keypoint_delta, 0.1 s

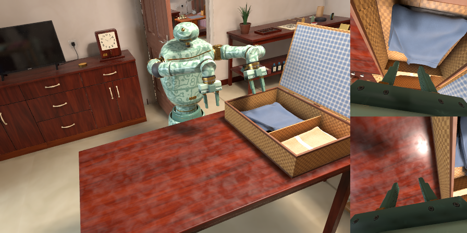R 130 624 1136, 7 97 -21, 97 -2 22, 50. L 396 611 1224, 14 89 -43, 97 -3 26, 47. Base. Camera 1596, -5 51 86, 99 10 0

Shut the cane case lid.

R477499501502500501502499503 L507492539508489485509490482 B500500500
